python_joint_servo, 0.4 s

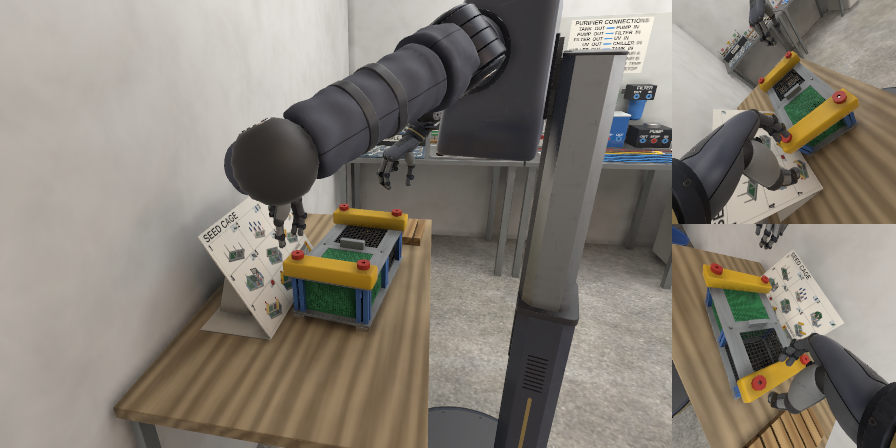R joints -26 77 -11 139 48 -40 9, 314 -237 269, 0 0 -100, 70 72 0, 50, tips 15 14 125, 23 79 125, 6 80 126, -10 41 64, -22 40 58. L joints 50 65 -72 112 96 -52 -52, 407 201 270, 1 0 -100, -6 100 0, 50, tips 15 -14 124, 24 -79 126, 6 -80 125, -10 -41 64, -22 -39 58. Torso joints 909. Base. Camera -69 875 647, 43 -81 -40, -89 -46 -3
right.servo_j([-0.455, 1.337, -0.187, 2.420, 0.833, -0.690, 0.150])
right.gripper.move(0.050)
right.move_thumb(0.015, 0.014, 0.125)
right.move_index(0.023, 0.079, 0.125)
right.move_middle(0.006, 0.080, 0.126)
right.move_ring(-0.010, 0.041, 0.064)
right.move_little(-0.022, 0.040, 0.058)
left.servo_j([0.873, 1.130, -1.263, 1.962, 1.670, -0.910, -0.899])
left.gripper.move(0.050)
left.move_thumb(0.015, -0.014, 0.124)
left.move_index(0.024, -0.079, 0.126)
left.move_middle(0.006, -0.080, 0.125)
left.move_ring(-0.010, -0.041, 0.064)
left.move_little(-0.022, -0.039, 0.058)
torso.move(0.909)
base.move(0.000, 0.000, 0.000)

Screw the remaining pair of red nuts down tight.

right.servo_j([-0.447, 1.335, -0.192, 2.417, 0.838, -0.692, 0.144])
right.move_index(0.023, 0.079, 0.126)
right.move_ring(-0.010, 0.041, 0.065)
right.move_little(-0.021, 0.039, 0.060)
left.servo_j([0.846, 1.318, -1.225, 2.086, 1.679, -0.828, -0.779])
left.gripper.move(0.051)
left.move_index(0.023, -0.079, 0.126)
left.move_middle(0.005, -0.081, 0.125)
left.move_ring(-0.010, -0.041, 0.065)
left.move_little(-0.021, -0.039, 0.058)
